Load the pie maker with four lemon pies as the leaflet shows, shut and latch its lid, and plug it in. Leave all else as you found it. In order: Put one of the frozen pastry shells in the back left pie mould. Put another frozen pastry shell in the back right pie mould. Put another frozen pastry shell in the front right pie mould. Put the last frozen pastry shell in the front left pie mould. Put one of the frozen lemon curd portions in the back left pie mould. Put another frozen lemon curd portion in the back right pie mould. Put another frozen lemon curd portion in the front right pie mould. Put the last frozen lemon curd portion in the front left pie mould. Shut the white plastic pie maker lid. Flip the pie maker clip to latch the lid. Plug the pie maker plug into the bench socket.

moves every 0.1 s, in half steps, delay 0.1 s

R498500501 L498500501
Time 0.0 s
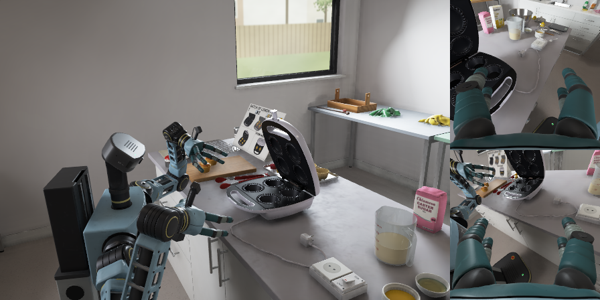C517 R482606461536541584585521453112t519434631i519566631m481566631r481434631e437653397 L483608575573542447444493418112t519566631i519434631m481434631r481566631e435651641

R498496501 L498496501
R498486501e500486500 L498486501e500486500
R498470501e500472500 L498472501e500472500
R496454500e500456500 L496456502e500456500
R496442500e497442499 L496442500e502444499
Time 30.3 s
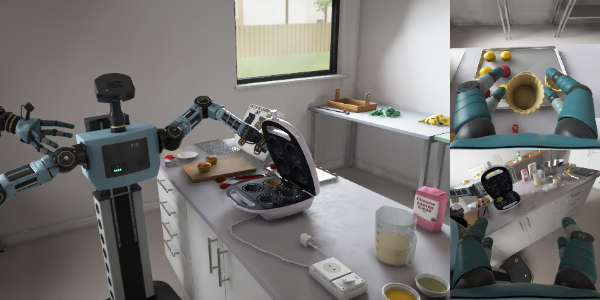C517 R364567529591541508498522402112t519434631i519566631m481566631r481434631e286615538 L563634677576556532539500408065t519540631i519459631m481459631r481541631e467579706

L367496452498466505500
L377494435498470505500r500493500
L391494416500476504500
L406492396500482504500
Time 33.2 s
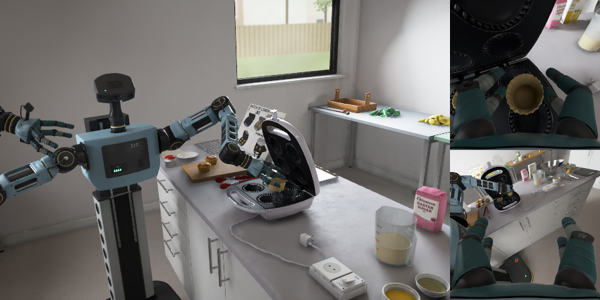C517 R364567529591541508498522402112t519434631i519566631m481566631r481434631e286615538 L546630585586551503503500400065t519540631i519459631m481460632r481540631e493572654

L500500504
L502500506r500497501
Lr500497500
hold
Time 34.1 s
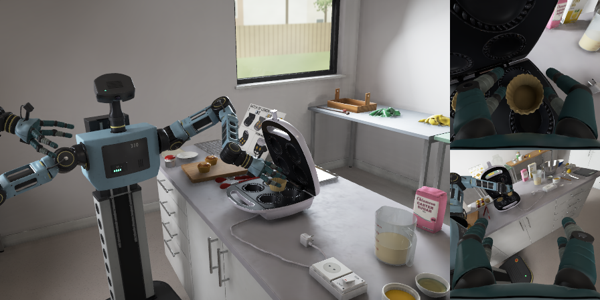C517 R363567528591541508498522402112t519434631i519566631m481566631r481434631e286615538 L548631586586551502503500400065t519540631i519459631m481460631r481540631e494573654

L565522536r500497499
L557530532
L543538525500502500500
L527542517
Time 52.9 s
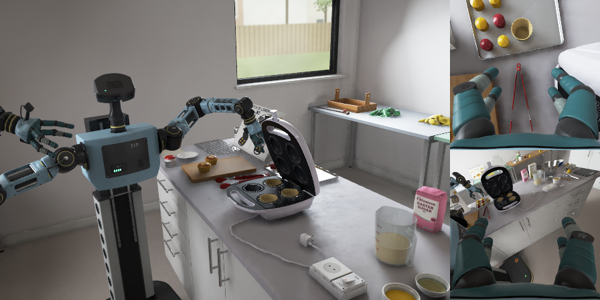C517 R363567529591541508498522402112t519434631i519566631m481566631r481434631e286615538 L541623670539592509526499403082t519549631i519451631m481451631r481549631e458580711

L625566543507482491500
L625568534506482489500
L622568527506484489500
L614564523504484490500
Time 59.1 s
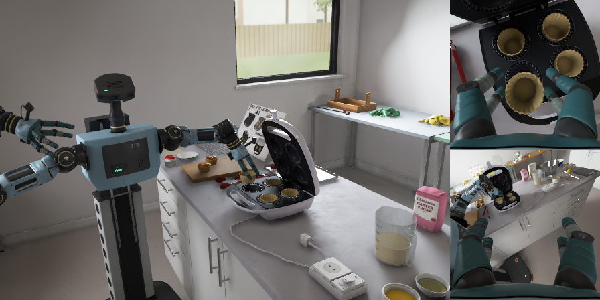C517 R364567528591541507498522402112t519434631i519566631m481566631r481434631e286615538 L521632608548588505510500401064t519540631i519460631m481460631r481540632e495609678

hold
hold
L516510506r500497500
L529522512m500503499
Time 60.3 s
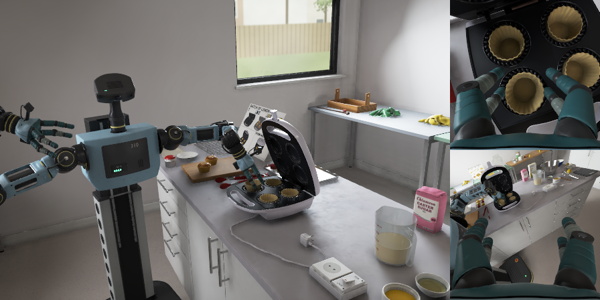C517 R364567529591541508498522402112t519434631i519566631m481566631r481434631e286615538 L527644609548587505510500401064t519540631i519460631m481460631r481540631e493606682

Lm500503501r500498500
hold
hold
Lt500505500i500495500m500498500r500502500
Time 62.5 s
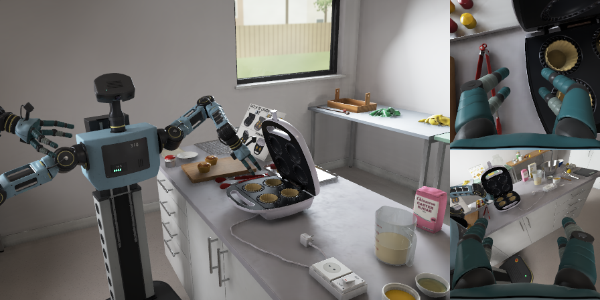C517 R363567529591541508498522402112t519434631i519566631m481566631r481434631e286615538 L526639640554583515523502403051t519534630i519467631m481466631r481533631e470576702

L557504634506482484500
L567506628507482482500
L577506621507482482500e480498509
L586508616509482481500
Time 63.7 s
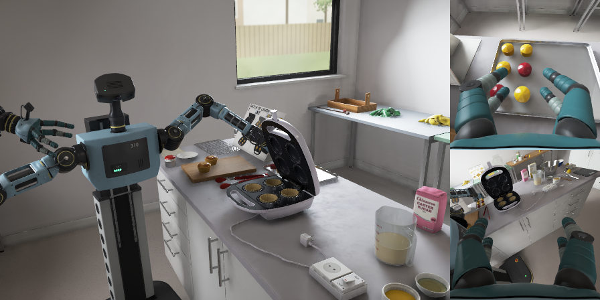C517 R364567529591541508498522402112t519434631i519566631m481566631r481434631e286615538 L569643695566562541551502414054t519535631i519465631m481465631r481534631e470578703

L616512558507484482500
L596510546506488484500
L573508534505490487500
L543506521
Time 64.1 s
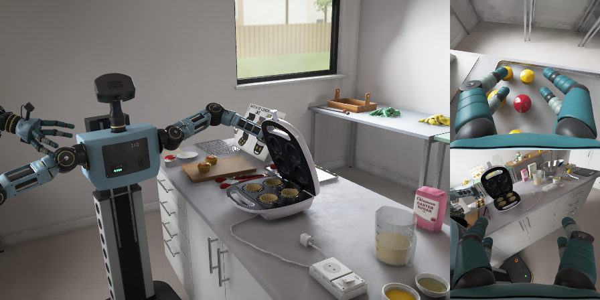C517 R364567529591541508498522402112t519434631i519566631m481566631r481434631e286615538 L588645705568555549559500419054t519535631i519465631m481465631r481534631e481588697

hold
L505502502
hold
hold
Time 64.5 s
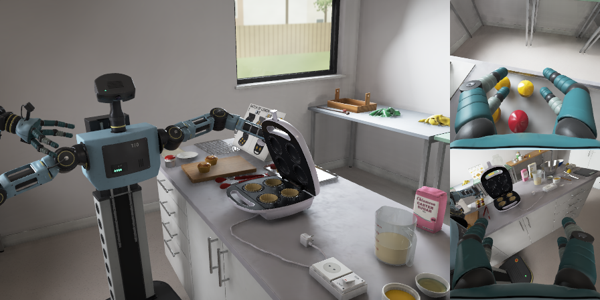C517 R364567529591541508498522402112t519434631i519566631m481566631r481434631e286615538 L594645708568552552561500420054t519535631i519465631m481465631r481534631e485593694

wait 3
L497498499
hold
L497498499
hold
hold
L504512505
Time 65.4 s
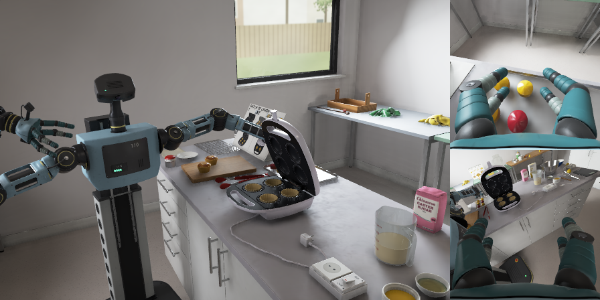C517 R364567529591541508498522402112t519434631i519566631m481566631r481434631e286615538 L594646707568551552561500420054t519535631i519465631m481465631r481534631e485593694

L510528509
L515540511
L516544513
L516542513
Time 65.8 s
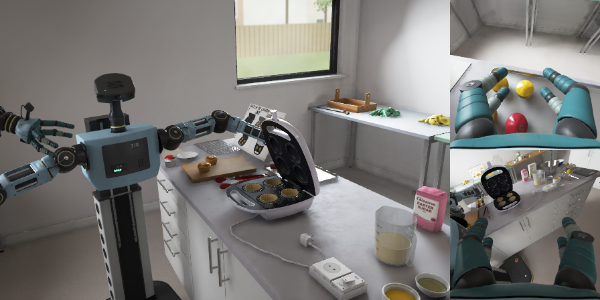C517 R364567529591541508498522402112t519434631i519566631m481566631r481434631e286615538 L596650709568552552561500420054t519535631i519465631m481465631r481534631e487596693

L514538513
L514532512
L511528511
L506518508
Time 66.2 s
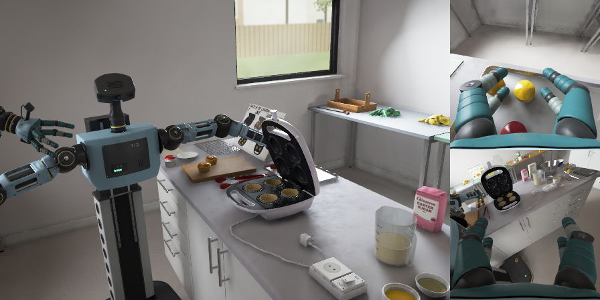C517 R364567529591541508498522402112t519434631i519566631m481566631r481434631e286615538 L599657711568552552561500420054t519535631i519465631m481465631r481534631e489601690

L502510506
hold
hold
hold
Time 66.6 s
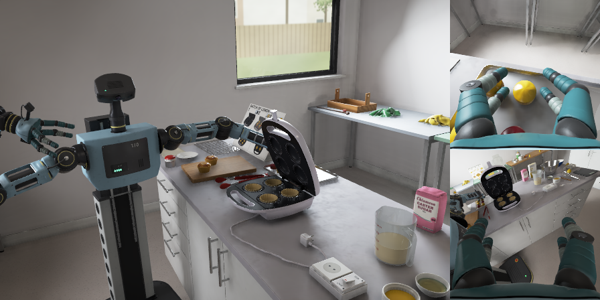C517 R364567529591541508498522402112t519434631i519566631m481566631r481434631e286615538 L599659711568551552561500420054t519535631i519465631m481465631r481534631e490603688

Lt500494500i500505500m500506500r500495500
Lt500490500m500510500
Lt500495500i500505500m500505500r500495500
Lt500495500i500505500m500505500r500495500
Li500505500m500504500r500495500
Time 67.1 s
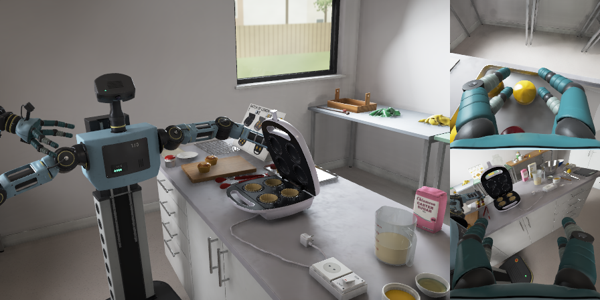C517 R364567529591541508498522402112t519434631i519566631m481566631r481434631e286615538 L599659711568551552561500420042t519528631i519470631m481471631r481530631e490603688

Lt500497500i500505499m500506499r500495499
Lt500494499i500509498m500511498r500491498
Lt500492498i500512497m500515496r500487497
L497494499t500501500i500499500m500501500r500498500
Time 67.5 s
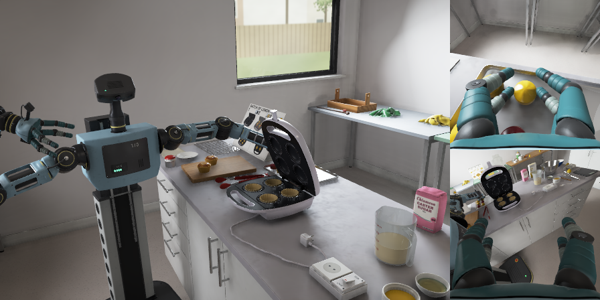C517 R364567529591541508498522402112t519434631i519566631m481566631r481434631e286615538 L599659711568551552561500420029t519523631i519477630m481475631r481527631e490603688

L497480499501500502500r500497500
L495458498i500494502
L486430493i500497501r500496500
L472410486m500502499
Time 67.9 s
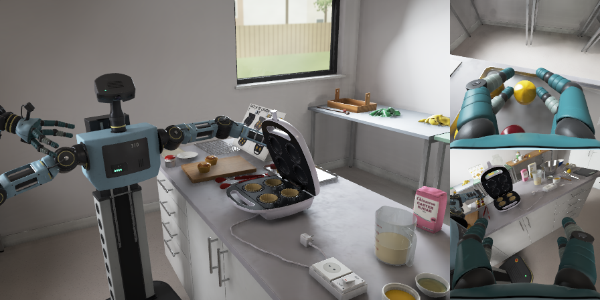C517 R364567529591541508498522402112t519434631i519566631m481566631r481434631e286615538 L599655711568552552561500420033t519525631i519476631m481473632r481527631e490602689

L446408471500498500500m500503499r500496499e457436547
L417420459500496500500r500496499
L393448452500494500500m500504499r500495499
L378472447500494500500m500505499
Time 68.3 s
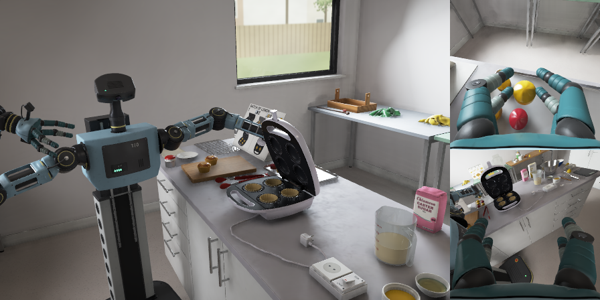C517 R364567529591541508498522402112t519434631i519566631m481566631r481434631e286615538 L591642706568552553561501421034t519525631i519475631m481473631r481526631e484592695

L373492445500494500500
L369498442498494501500m500505499r500495499
L371502437499492503500m500506499e454464524
L375500431499492503500
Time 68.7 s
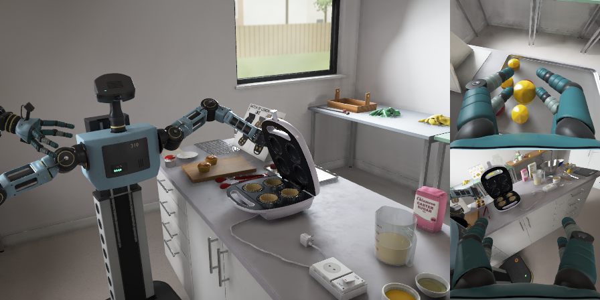C517 R364567529591541508498522402112t519434631i519566631m481566631r481434631e286615538 L571640697567551554563500423034t519525631i519475631m481473631r481526631e474582701

L380500422499492503500
L386498416m500507499r500494498
L392496409501494502500
L397494405
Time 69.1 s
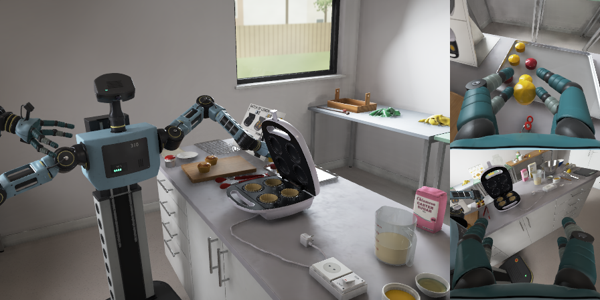C517 R364567529591541508498522402112t519434631i519566631m481566631r481434631e286615538 L551639684564552556566500425034t519525631i519475631m481473631r481526631e469578704

L406494396e532524489
L415492391498500501500m500507499e546540481
L424490382498504501500r500493499
L436490379500506500500m500508498
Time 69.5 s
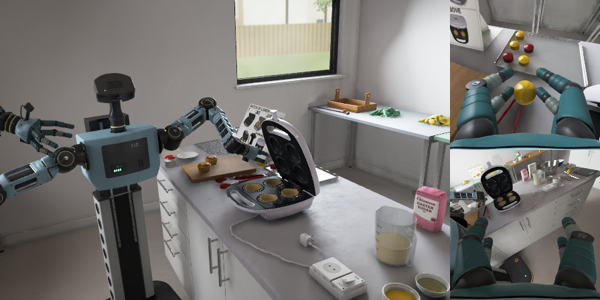C517 R364567529591541507498522402112t519434631i519566631m481566631r481434631e286615538 L537638667564552557566500425034t519525631i519475631m481474631r481526631e473580702

L451490390501510502500
L466490404500512500500
L478490416500512500500r500492498e549528451
L485490417500516500500m500508498e544508440
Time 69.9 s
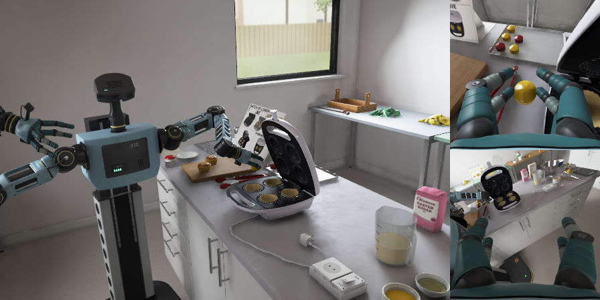C517 R364567529591541508498522402112t519434631i519566631m481566631r481434631e286615537 L529636649567552553562500421034t519525631i519475631m481474631r481527631e483590696

L490492411500522500500r500491498e541496437
L496492404500528500500e538502441
L505492400500536500500e528476443
L514492399498542501500r500491498e514442442
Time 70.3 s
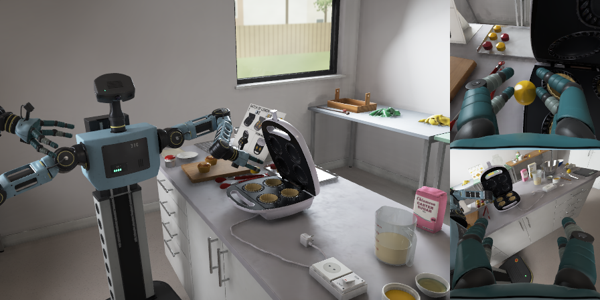C517 R364567529591541507498522402112t519434631i519566631m481566631r481434631e286615538 L528635635573552545552501415034t519525631i519475631m481474631r481526631e490591686

L519490401498546501500r500490498e503422446
L520490409498546501500e498438460
L519492427498540501500
L517494447497532499500m500509498r500490498
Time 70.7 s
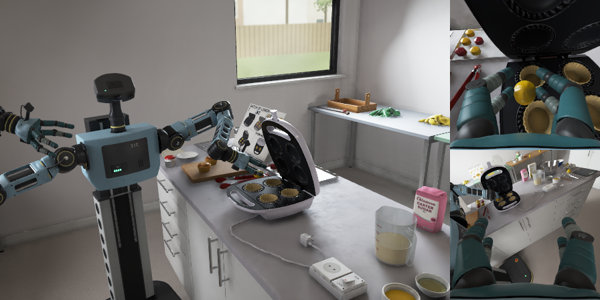C517 R364567529591541507498522402112t519434631i519566631m481566631r481434631e286615537 L531633619581552527531501405034t519525631i519475631m481474631r481526631e492581677

L510496467497522499500
Lr500490498
hold
Lm500510498
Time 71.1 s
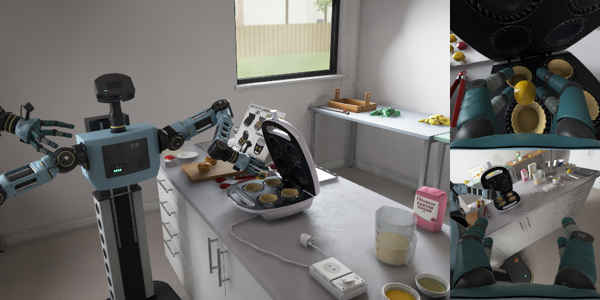C517 R364567529591541507498522402112t519434631i519566631m481566631r481434631e286615537 L533633613584552517520501402034t519525631i519475631m481474631r481526631e492579676

Lr500489498
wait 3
L502498504m500511497r500489497
hold
hold
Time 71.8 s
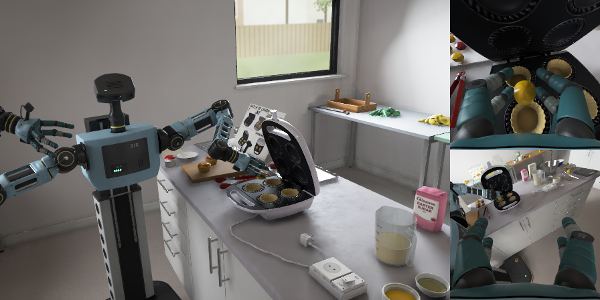C517 R364567529591541508498522402112t519434631i519566631m481566631r481434631e286615537 L533633613584552517519500402034t519525631i519475631m481474631r481525632e492580676

hold
L499500503m500511497
hold
Lm500512497
L505502507
L519506514r500489496
L536510524
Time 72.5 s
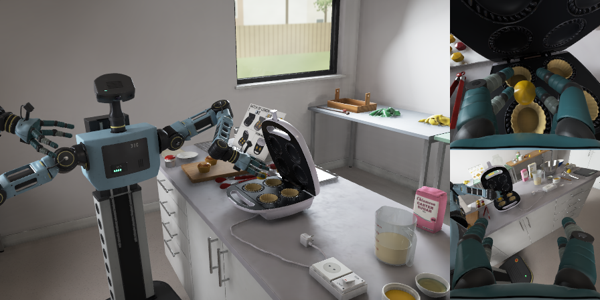C517 R364567529591541508498522402112t519434631i519566631m481566631r481434631e286615537 L534633614584552517519500402034t519525631i519475631m481474631r481526631e492580677

L552512530
L555518533
L553522532m500513497r500488497
L544528527
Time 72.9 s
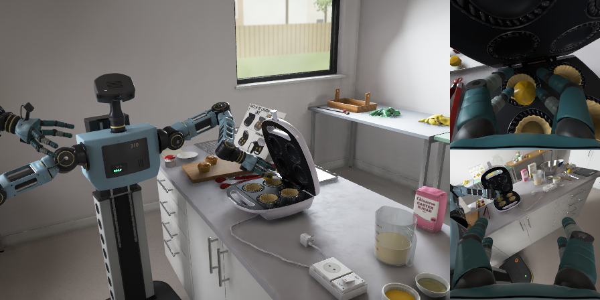C517 R364567529591541508498522402112t519434631i519566631m481566631r481434631e286615537 L542636618584552517519500402034t519525631i519475631m481474631r481525631e491583681

L530534520
L518536512
L509534507500502500500
L504528505
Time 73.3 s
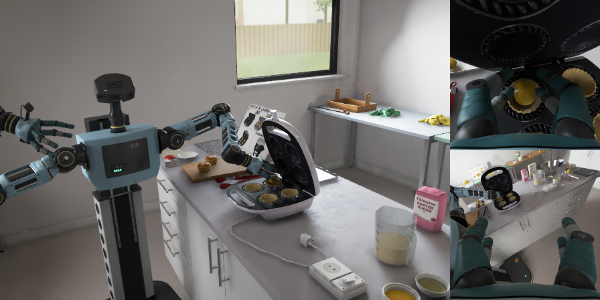C517 R364567529591541508498522402112t519434631i519566631m481566631r481434631e286615537 L547641621584552517519500402034t519525631i519475631m481474631r481526631e491585682

L502518504
L499508503m500513496
hold
Lr500487498
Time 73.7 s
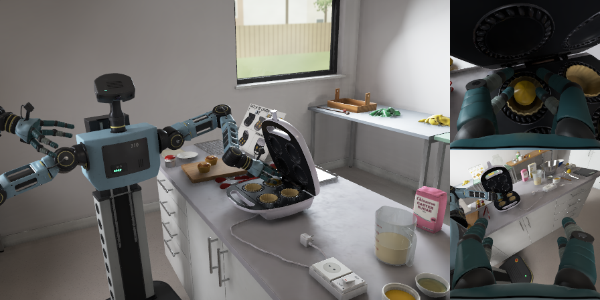C517 R364567529591541508498522402112t519434631i519566631m481566631r481434631e286615537 L548644621584552516519500402034t519525631i519475631m481474631r481526631e491587682

hold
Lt500505500i500494500m500508497r500492498
Lt500510500i500490500m500501498r500498498
Lm500500499r500500499
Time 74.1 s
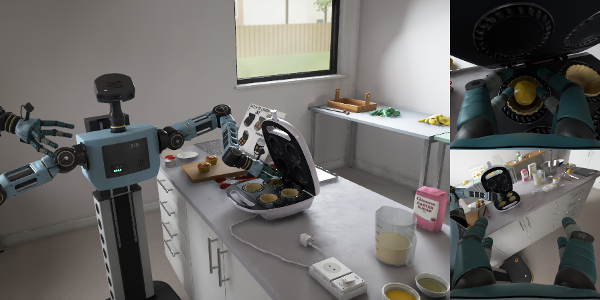C517 R364567529591541508498522402112t519434631i519566631m481566631r481434631e286615537 L548644621584552516519500402039t519528631i519473631m481475631r481526631e491587682

Lm500498499r500501499
Lm500497500r500502499
Lm500496500r500503499
Lm500495501r500505500
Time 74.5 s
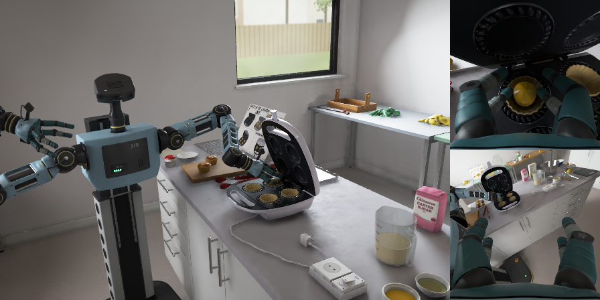C517 R364567529591541508498522402112t519434631i519566631m481566631r481434631e286615537 L548644621584552516519500402053t519535631i519466631m481472630r481528630e491587682

Lm500494501r500506501
hold
Lm500495501r500505501
Lm500494501r500506501
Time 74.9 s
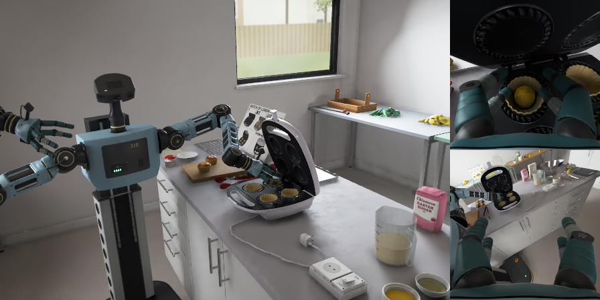C517 R363567529591541508498522402112t519434631i519566631m481566631r481434631e286615537 L547644621584552516519500402053t519535631i519465631m481468631r481532631e491587682

Lm500498500
Lr500505501
Lr500506500
hold
L496492500
L486476493499500498500r500507500
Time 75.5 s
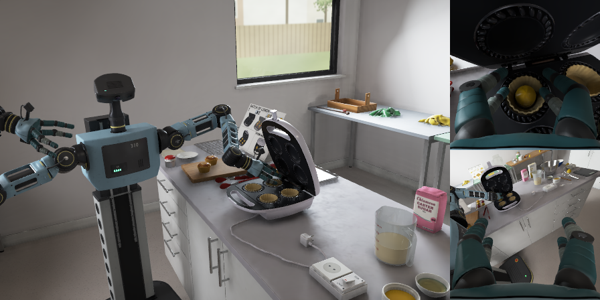C517 R364567529591541508498522402112t519434631i519566631m481566631r481434631e286615538 L547644621584552516519500402053t519535631i519465631m481465631r481533631e491587682

L469456487499498498500r500504500
L445442484500494500500r500499500
L431446501497488503500r500497500
L430466536498476510500
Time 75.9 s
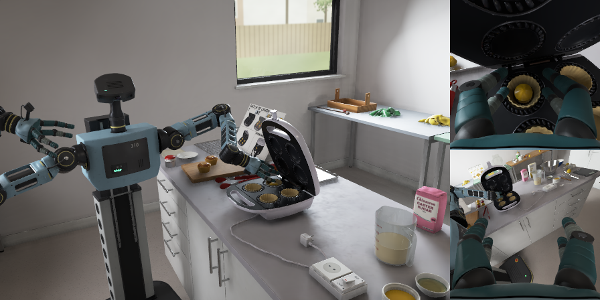C517 R364567529591541508498522402112t519434631i519566631m481566631r481434631e286615538 L543639619584552517519500402053t519535631i519465631m481465631r481538631e491585682

L440490573495464513500
L450508603494456516500
L463516624495456515500
L477518636495458513500
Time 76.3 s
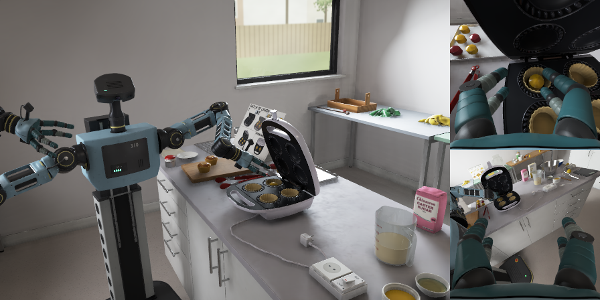C517 R364567529591541508498522402112t519434631i519566631m481566631r481434631e286615537 L533635627578557527534499406053t519535631i519465631m481465631r481536631e488582686

L493518642496460510500
L507518645497466508500
L522516645498470505500
L534514642499476503500
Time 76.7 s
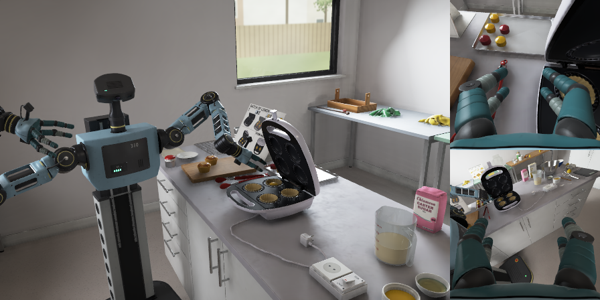C517 R363567529591541508498522402112t519434631i519566631m481566631r481434631e286615537 L531639649567562541553499415053t519535631i519465631m481465631r481536631e477571693

L546512639500482500500
L555512635502486499500
L564510631503488497500
L573510627505490496500
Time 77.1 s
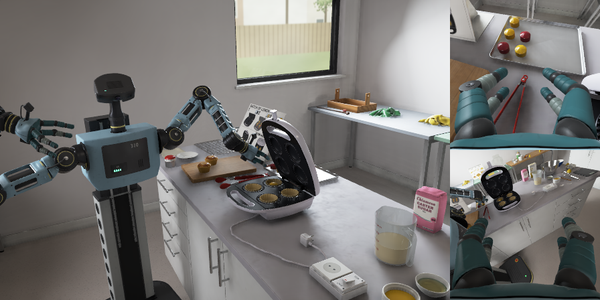C517 R364567529591541508498522402112t519434631i519566631m481566631r481434631e286615537 L538641671562563548562499421053t519535631i519465631m481465631r481536631e467564696

L582510622507494495500
L588508617506496493500
L593508613506496493500
L597506607506496493500
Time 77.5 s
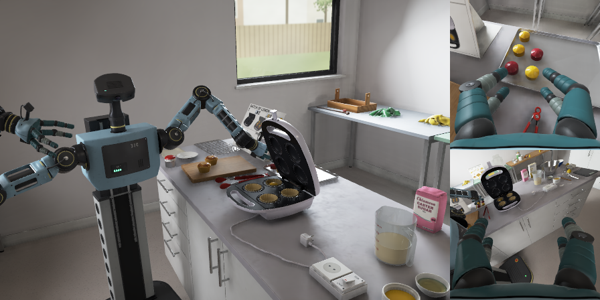C517 R364567529591541508498522402112t519434631i519566631m481566631r481434631e286615538 L551643690561560552565500424053t519535631i519465631m481465631r481536631e467565697

L602506602506496493500
L607506598506496493500
L608506591506498493500
L608506585506498493500
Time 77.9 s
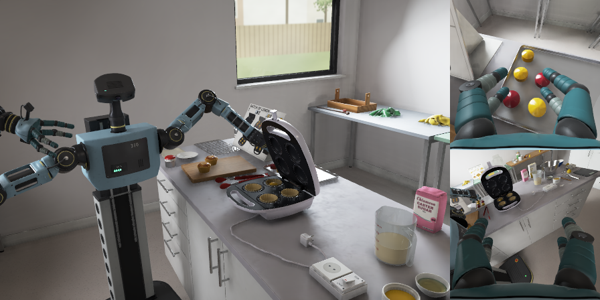C517 R364567529591541508498522402112t519434631i519566631m481566631r481434631e286615537 L567644707561557555567500426053t519535631i519465631m481465631r481536631e473571697

L597504574506498493500
L578504561
L554502545504498494500
L529500527
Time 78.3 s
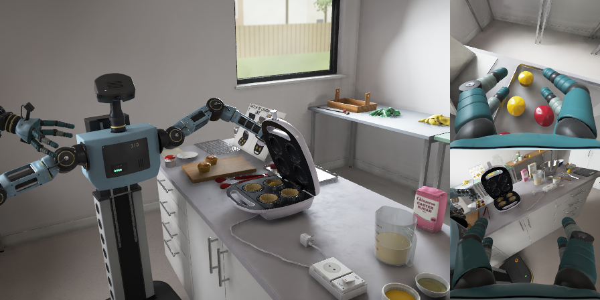C517 R364567529591541508498522402112t519434631i519566631m481566631r481434631e286615537 L583645719561554557568500427053t519535631i519465631m481465631r481536631e481581694

hold
hold
hold
L498498501500500500500
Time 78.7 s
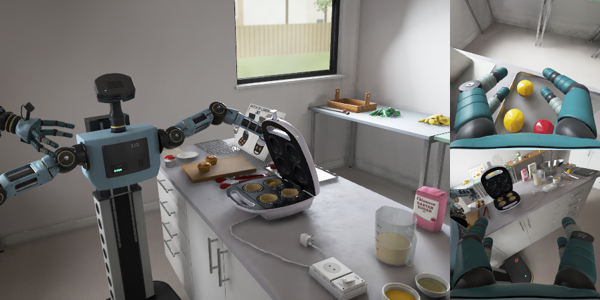C517 R364567529591541508498522402112t519434631i519566631m481566631r481434631e286615537 L587646722562553558569500427053t519535631i519465631m481465631r481536631e484585693

hold
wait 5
L497496499
hold
hold
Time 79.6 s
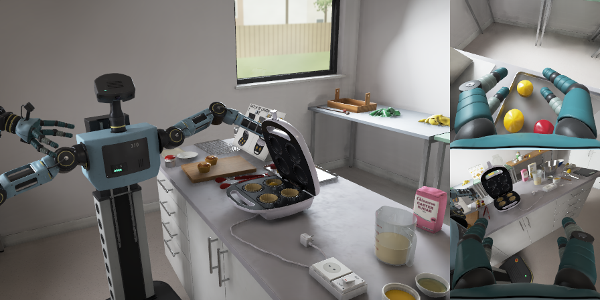C517 R364567529591541508498522402112t519434631i519566631m481566631r481434631e286615537 L587646722562553558569500427053t519535631i519465631m481465631r481536631e484585693

hold
hold
L502514506
L509528511
L513542514
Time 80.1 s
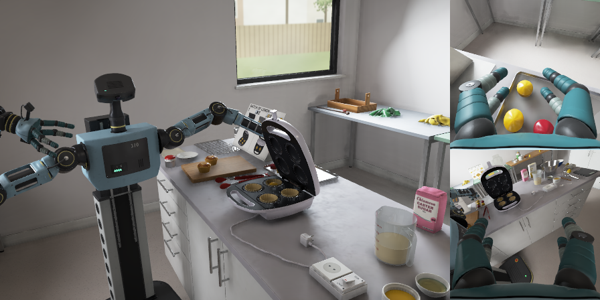C517 R364567529591541508498522402112t519434631i519566631m481566631r481434631e286615537 L587646722562553558569500427053t519535631i519465631m481465631r481536631e484585693

L515546515
L515542515
L513538516
L511534515
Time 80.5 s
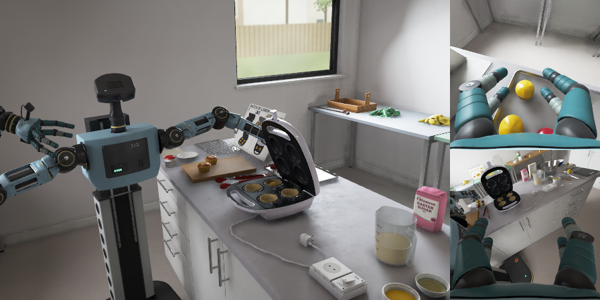C517 R364567529591541508498522402112t519434631i519566631m481566631r481434631e286615537 L590653724562553558569500427053t519535631i519465631m481465631r481536631e487592692

L509530511
L506520508
hold
hold
